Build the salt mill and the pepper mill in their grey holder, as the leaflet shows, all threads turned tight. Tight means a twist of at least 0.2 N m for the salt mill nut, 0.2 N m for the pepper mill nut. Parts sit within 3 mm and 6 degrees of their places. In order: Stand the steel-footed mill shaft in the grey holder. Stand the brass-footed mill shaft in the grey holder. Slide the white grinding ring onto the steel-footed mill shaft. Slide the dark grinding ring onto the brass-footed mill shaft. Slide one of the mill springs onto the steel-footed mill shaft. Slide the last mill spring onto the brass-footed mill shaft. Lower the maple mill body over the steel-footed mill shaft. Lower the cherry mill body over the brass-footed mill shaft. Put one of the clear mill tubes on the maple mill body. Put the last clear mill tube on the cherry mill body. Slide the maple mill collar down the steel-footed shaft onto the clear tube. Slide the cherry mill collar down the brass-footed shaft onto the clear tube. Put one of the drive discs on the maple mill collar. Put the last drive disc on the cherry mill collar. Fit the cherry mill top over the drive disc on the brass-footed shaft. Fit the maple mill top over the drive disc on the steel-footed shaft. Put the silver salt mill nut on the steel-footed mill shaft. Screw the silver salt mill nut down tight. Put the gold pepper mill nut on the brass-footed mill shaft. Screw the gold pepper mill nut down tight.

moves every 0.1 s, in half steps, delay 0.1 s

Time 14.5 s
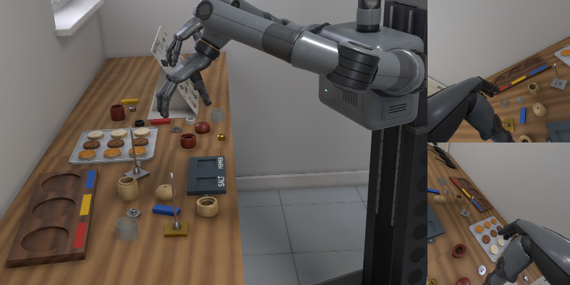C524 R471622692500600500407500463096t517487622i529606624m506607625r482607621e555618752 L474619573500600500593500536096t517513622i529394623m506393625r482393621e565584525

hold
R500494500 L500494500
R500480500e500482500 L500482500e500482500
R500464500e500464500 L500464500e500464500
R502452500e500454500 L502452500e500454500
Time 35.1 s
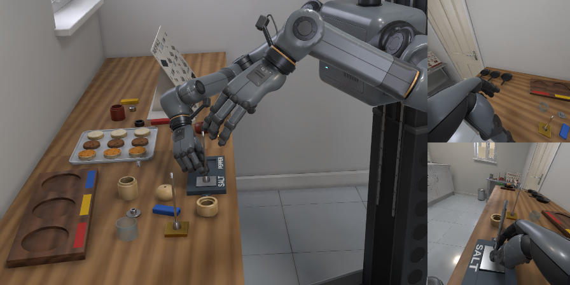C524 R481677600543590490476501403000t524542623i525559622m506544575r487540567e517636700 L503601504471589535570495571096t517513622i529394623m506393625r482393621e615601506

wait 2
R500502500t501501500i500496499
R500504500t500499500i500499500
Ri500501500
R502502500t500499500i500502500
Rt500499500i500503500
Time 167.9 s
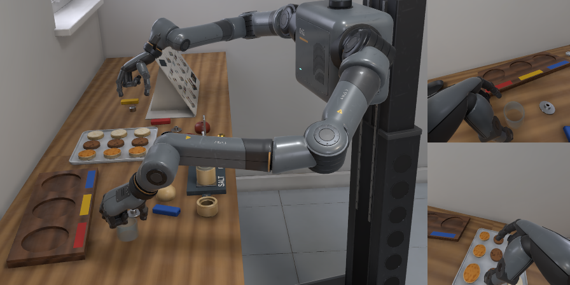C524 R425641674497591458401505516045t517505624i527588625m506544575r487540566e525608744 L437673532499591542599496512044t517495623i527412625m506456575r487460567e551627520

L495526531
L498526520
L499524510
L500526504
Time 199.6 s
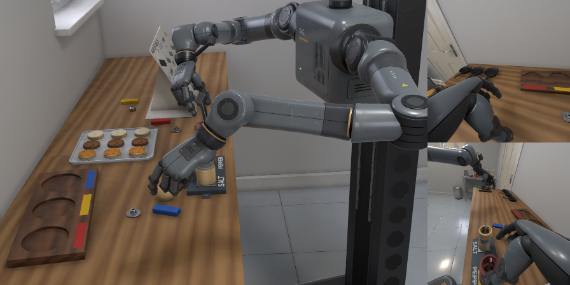C524 R479640630538591482448505415056t517498624i528596625m506543575r487541567e516611737 L470641512477591535577495564044t517495624i527413625m506457575r487460566e591607502

hold
hold
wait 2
R498502502500502500500i500499500
R488508515500506502500t500506502i499494502
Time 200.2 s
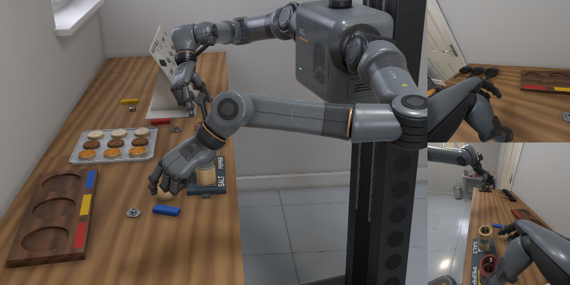C524 R479640630538591482447505415071t516487622i529605624m506543575r487541567e516611737 L470641512477591535577495564044t517495624i527413625m506457575r487460566e591607502

R475518531502512502500t500511502i499489501
R461534552504522502500t500511502i498485500
R449544568506530503500t500511499i499489498
R442548576506532503500t500510494i499490491
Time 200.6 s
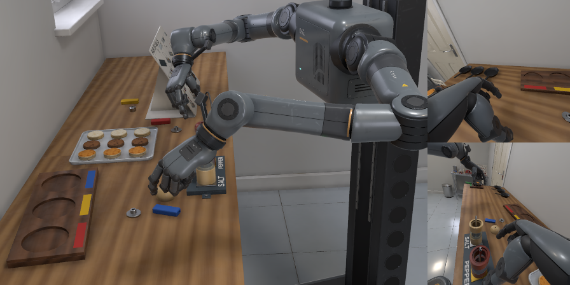C524 R471647640533592479435506424050t517500624i527589624m506543575r487541567e522608742 L470641512477590536577495564044t517495624i527413625m506457575r487460566e591607502

R440550577506532503500t500509491i499489485
R438550577506534503500t500511485i499490487
R438550577506534503500t500511489i499490493
R443552572506532503500t500511493i499490498e519496510
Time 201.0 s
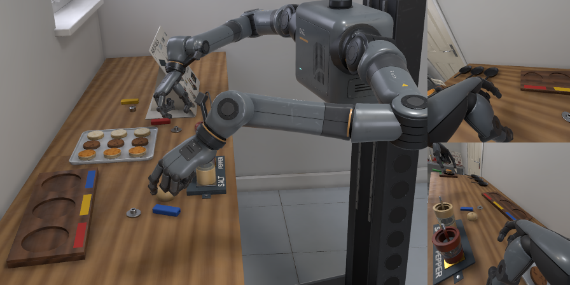C524 R457657656526593475418508443029t517514610i527576610m506543575r487541567e529607746 L469641512477590535577495564044t517495624i527413625m506457575r487460566e591607502

R449556568507534505500t500510497i499494499e515500507
R463560552507536505500t500505499i499494499e514516503
R478564540506538503500e518534500
R494552539506538503500i500497500 Le498490498
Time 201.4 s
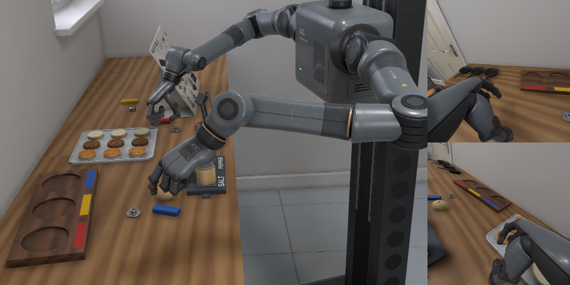C524 R448670669517595474406508467016t517523608i526567609m506543575r487541567e532610747 L469641512477591535577495564044t517495624i527413625m506457575r487460566e591607502

R505536548506538503500t500501500
R511518565504536504500t500502500
R517510583504532504500t500501500
R520508596506526503500t501502499i500497499m500500499r500500499
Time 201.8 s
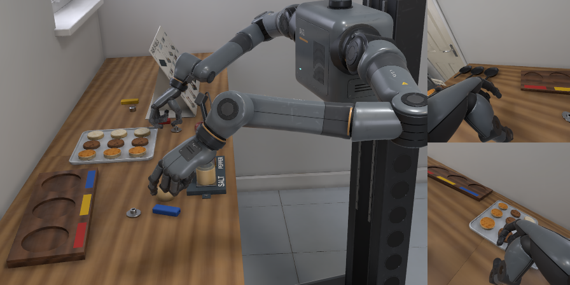C524 R450676682508596474400506493014t517524608i526566609m506543575r487541567e542609750 L470641512477591535577495564044t517495624i527413625m506457575r487460566e591606502

R521510604506522503500t500502500i500500501m500501500r500499500
R519512605506520503500t500502500i500499500
R518514599508518501500i500502500m500500501r500500501
R516516575506514501500i500501500
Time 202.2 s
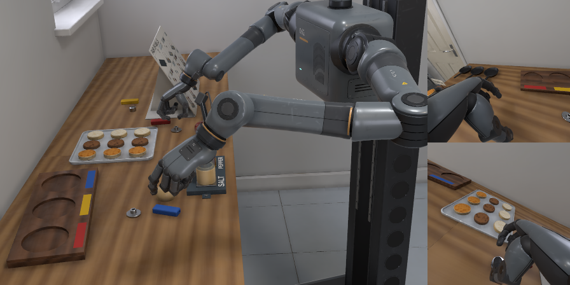C524 R454678704502597478400504508012t517526607i526565609m506544575r487540567e554603753 L470641512477590535577495564044t517495624i527413625m506457575r487460566e591606502

R511516549504510502500
R504512524502506500500
R501508506
R500506500
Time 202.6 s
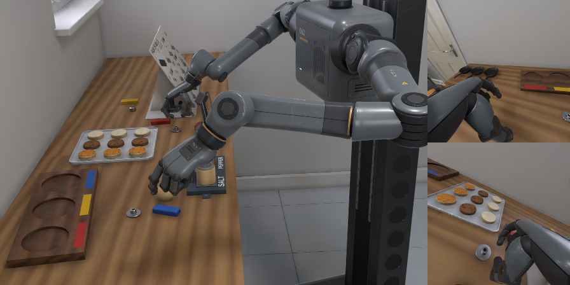C524 R455681711501598479401503513012t517527607i526566609m506544575r487540567e558605754 L470641512477591535577495564044t517495624i527413625m506457575r487460566e591606502

hold
hold
R499504492
R496512482
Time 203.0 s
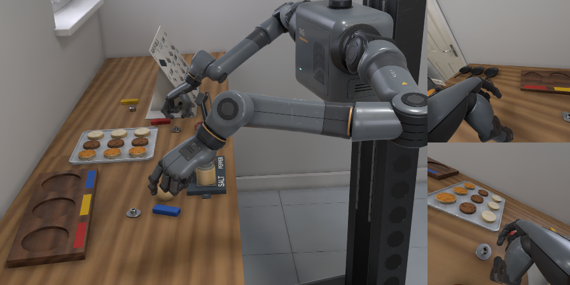C524 R455681710501598479401503513012t517527607i526566609m506544575r487540567e558605753 L470641512477591535577495564044t517495624i527413625m506457575r487460566e591606502

R495520474
R495526472
R496528478
R499524486
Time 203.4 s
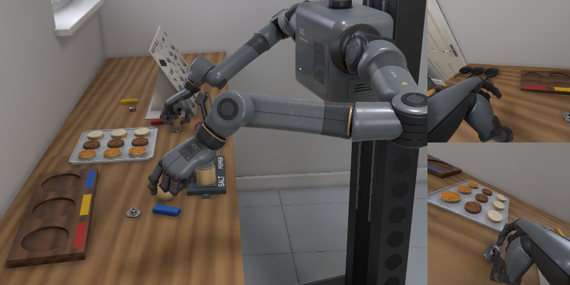C524 R454686705501598479401504513012t517527607i526566609m506544575r487540567e555612752 L469641512477591535577495564044t517495624i527413625m506457575r487460566e591606502

R499518494
R502514498
hold
hold
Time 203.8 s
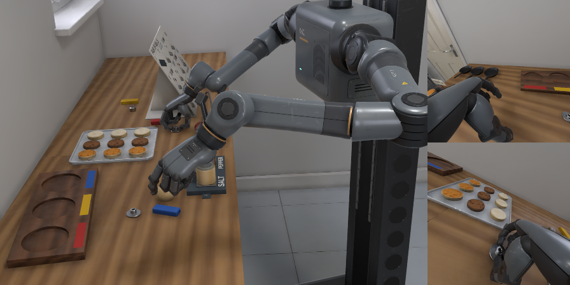C524 R454689704500598479401503513012t517527607i526566609m506544575r487540567e555614751 L470641512476591535577495564044t517495624i527413625m506457575r487460566e591606502

hold
hold
R500502500i500501501 L500500500
Rt500499501
R500500500
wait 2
Rt500503500i500498500
Rt500505500i500495500
hold
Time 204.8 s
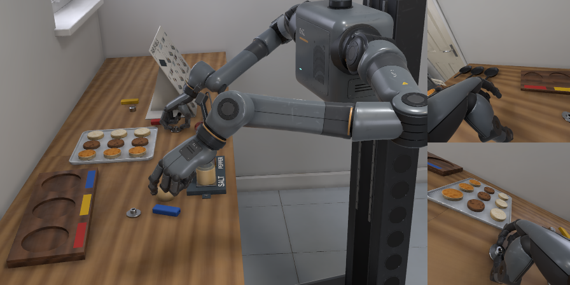C524 R454689704501598479401503513010t517528608i526565609m506544575r487540567e555614751 L470641512477591535577495564044t517495624i527413625m506457575r487460566e591606502

Ri500495500
Ri500499500
Rt500501500i500501500
Rt500499499i500498499r500500499
